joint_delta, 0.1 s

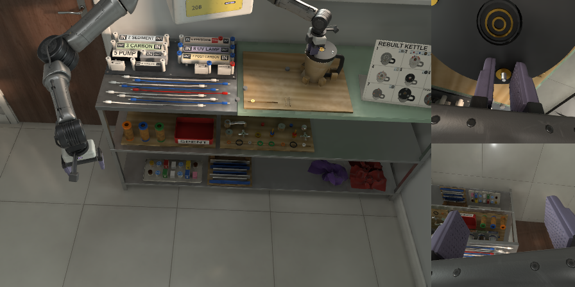R joints 33 62 -36 82 67 -87 8, 490 -539 365, 0 0 -100, 0 -100 0, 94. L joints -51 5 53 110 42 -80 41, -36 535 208, -1 0 -100, 100 -5 -1, 21. Torso joints 693. Base. Camera 1278 -337 1456, -57 17 -80, 26 97 2

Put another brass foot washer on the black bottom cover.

L490497507527506483510511 B500500500
